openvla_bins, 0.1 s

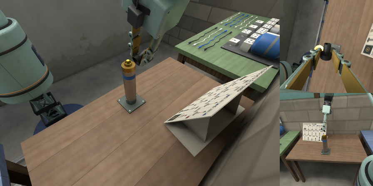R 0 -137 466, -14 30 94, 68 72 -13, 41. Camera 584, 0 -67 -74

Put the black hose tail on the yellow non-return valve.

125 125 127 139 129 119 47
